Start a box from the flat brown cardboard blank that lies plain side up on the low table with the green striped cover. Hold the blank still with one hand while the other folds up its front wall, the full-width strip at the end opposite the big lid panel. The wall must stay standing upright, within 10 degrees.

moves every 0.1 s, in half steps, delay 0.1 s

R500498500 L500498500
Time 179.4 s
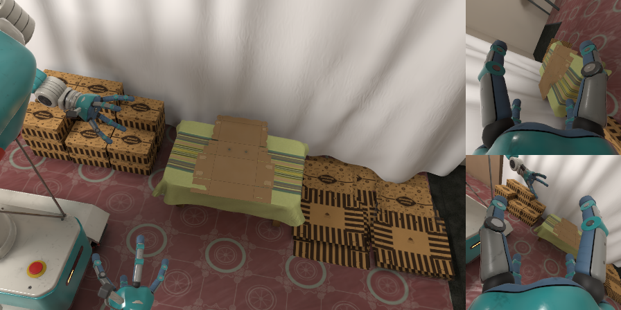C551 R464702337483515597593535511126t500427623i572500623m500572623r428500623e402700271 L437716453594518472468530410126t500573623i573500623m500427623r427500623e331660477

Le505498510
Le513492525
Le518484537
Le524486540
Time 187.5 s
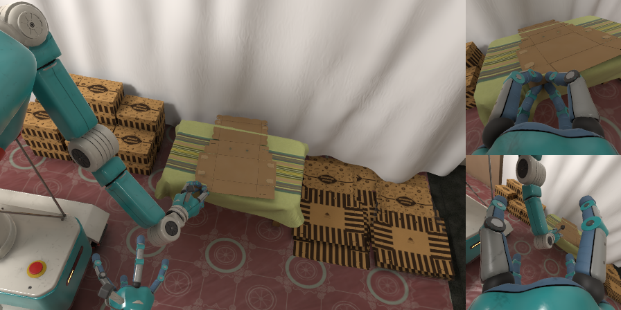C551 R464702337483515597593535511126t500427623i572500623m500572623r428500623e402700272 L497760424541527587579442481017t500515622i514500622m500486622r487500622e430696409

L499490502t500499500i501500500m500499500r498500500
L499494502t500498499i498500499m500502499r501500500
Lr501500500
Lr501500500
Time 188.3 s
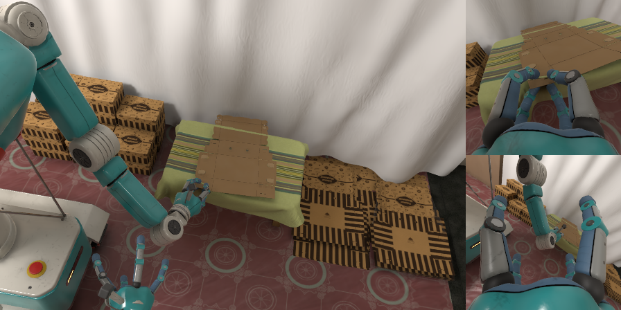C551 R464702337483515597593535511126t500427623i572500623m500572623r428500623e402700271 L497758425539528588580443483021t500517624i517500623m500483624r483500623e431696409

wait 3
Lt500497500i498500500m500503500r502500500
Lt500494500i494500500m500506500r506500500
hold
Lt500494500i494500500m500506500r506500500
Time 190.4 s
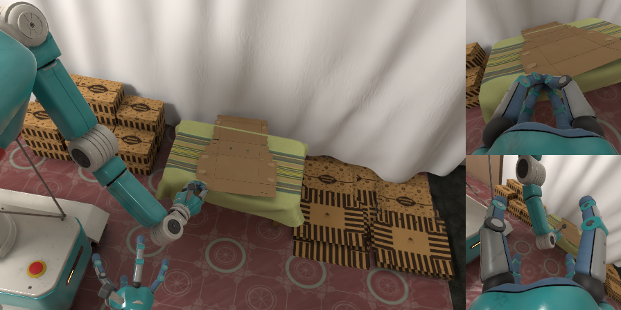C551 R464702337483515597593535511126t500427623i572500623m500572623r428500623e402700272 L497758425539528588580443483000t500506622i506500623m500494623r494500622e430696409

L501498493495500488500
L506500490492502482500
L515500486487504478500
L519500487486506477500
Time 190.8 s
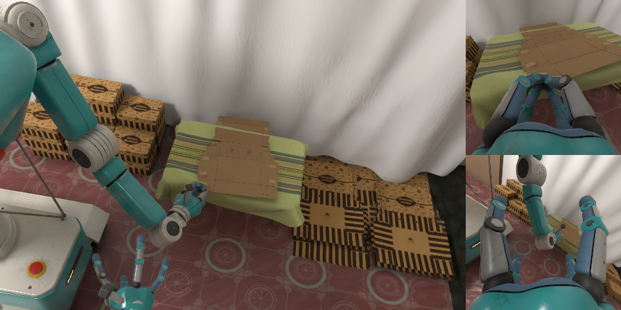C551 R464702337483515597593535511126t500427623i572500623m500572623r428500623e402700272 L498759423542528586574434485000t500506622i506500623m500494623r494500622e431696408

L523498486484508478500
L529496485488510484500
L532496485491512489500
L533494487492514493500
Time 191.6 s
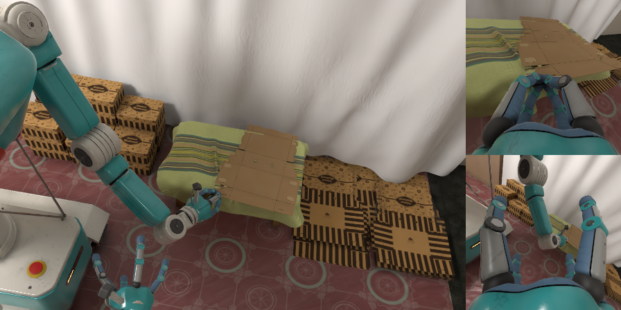C551 R464702337483515597593535511126t500427623i572500623m500572623r428500623e402700271 L510759417558532575561422486000t500505622i506500623m500494623r494500622e432695409

hold
L500496500
hold
hold
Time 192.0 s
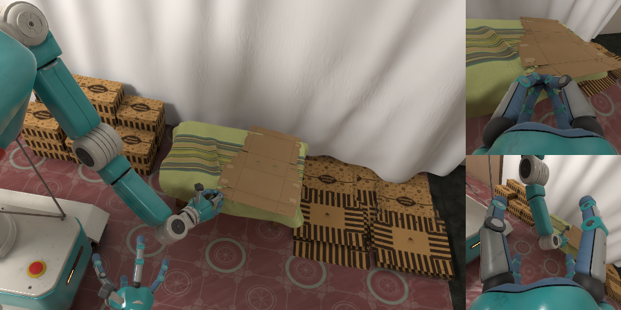C551 R464702337483515597593535511126t500427623i572500623m500572623r428500623e402700271 L511758417559532574561422485000t500505622i506500623m500494623r494500622e433695409

hold
hold
hold
hold
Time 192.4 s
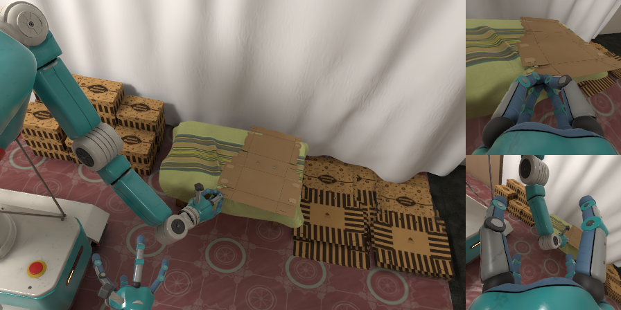C551 R464702337483515597593535511126t500427623i572500623m500572623r428500623e402700272 L511758417559532574561422485000t500505622i506500623m500494623r494500622e433695409

Li471500475m501531473
hold
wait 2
L501494493497502497500
L502492486491502495500
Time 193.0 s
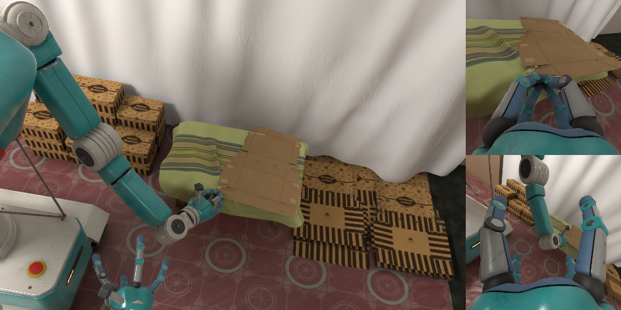C551 R464702337483515597593535511126t500427623i572500623m500572623r428500623e402700272 L511758417559532574561422485000t500505622i506500623m500494623r494500622e433695409

L503490481488502495500
L503490479488504495500
L502492480
L502492480496504499500
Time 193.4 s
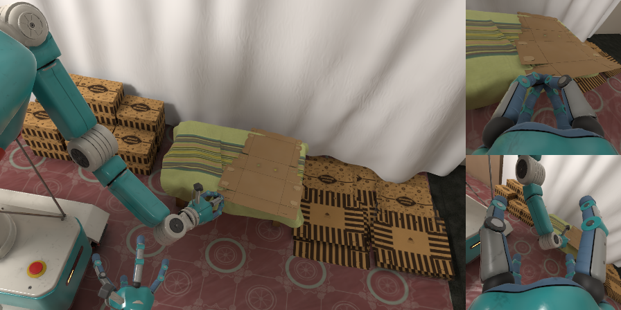C551 R464702337483515597593535511126t500427623i572500623m500572623r428500623e402700272 L511758414561536570558419490000t500505622i506500623m500494623r494500622e430697409

L501492487
hold
hold
hold
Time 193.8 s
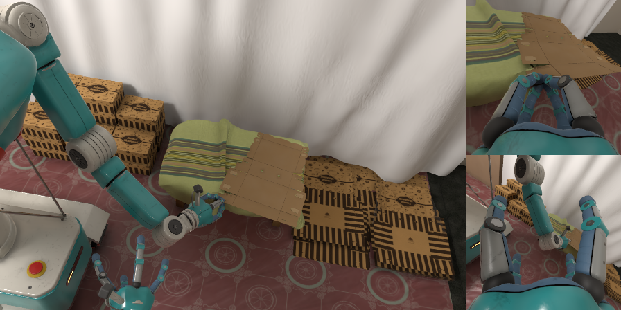C551 R464702337483515597593535511126t500427623i572500623m500572623r428500623e402700272 L512757411563536569558419490000t500505622i506500623m500494623r494500622e429697409

hold
hold
hold
hold
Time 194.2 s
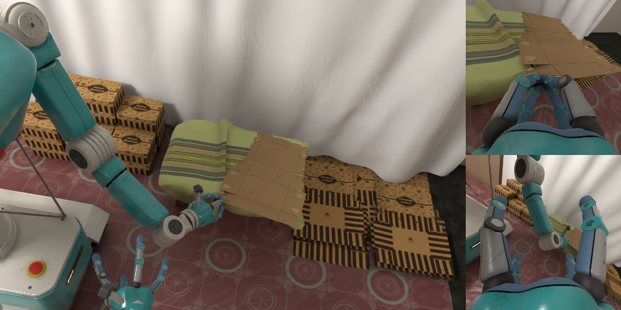C551 R464702337483515597593535511126t500427623i572500623m500572623r428500623e402700272 L512757411563536569558419490000t500505622i506500623m500494623r494500622e429697409

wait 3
Lt501477482i471500476m501531473r531500472
Lm501531473
Lm501531473
L493494502505504504500t501477482m501531473
L486492507509510511500t501477482m501531473
L474492512511516515500t501477482m501531473
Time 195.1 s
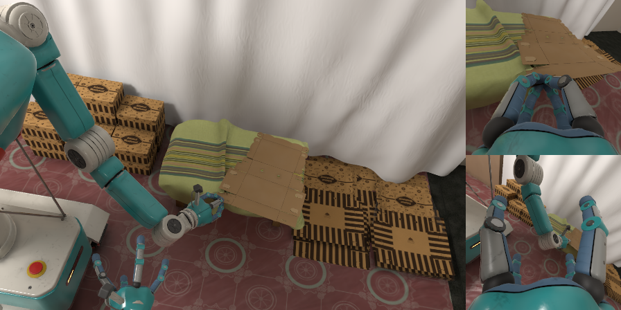C551 R464702337483515597593535511126t500427623i572500623m500572623r428500623e402700272 L511757411563536569560421487000t500505622i506500623m500494623r494500622e428697409

L466490515512518516500t501477482m501531473
L459492517511518512500t501477482m501531473e427532537
L454494519506518508500t501477482m501531473e426528542
L453496520503516505500t501477482m502531473
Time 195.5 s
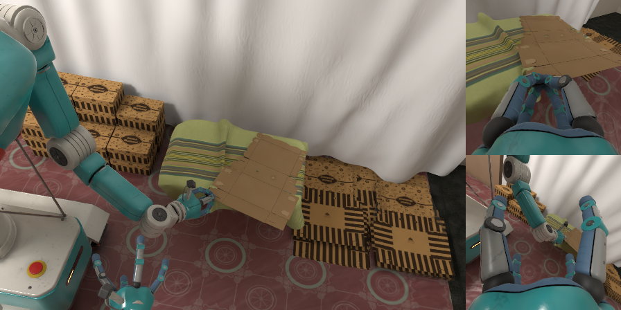C551 R464702337483515597593535511126t500427623i572500623m500572623r428500623e402700272 L503756415568538563565429473000t500505622i506500623m500494623r494500622e413705416

L457494518502514504500t501477482m502531473
L467492516501512508500t501477482m502531473
L477488511498510514500t501477482m502531473
L485478508492508522500t501477482m502531473
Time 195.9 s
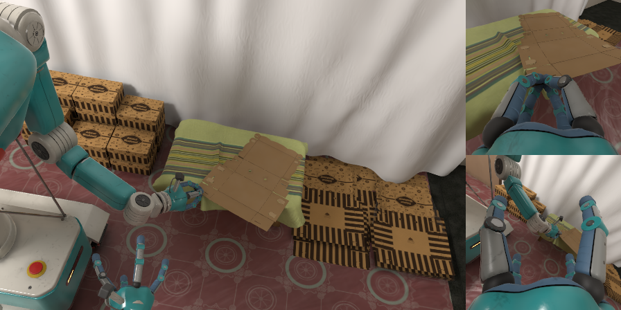C551 R464702337483515597593535511126t500427623i572500623m500572623r428500623e402700272 L495755418572542555566433466000t500505622i506500623m500494623r494500622e399708423

L492470506486506525500t501477482m502531473e481502510
L496466502483506525500t501477482i470500473m502531473e495502517
L497468497483506525500t501477482m502531473e502500510
L495474496487504521500t501477482m502531473e504500498
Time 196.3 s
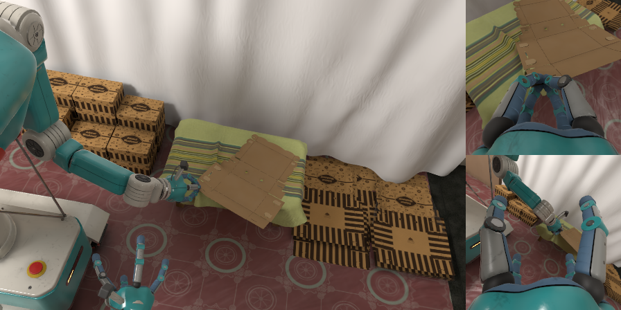C551 R464702337483515597593535511126t500427623i572500623m500572623r428500623e402700272 L493749419565561546576443469000t500505622i506500623m500494623r494500622e394709425

L497480495491502513500t501477482m502531473
L498488496t501477482m502531473
Lt501477482m502531473
L500496500t501477482m502531473
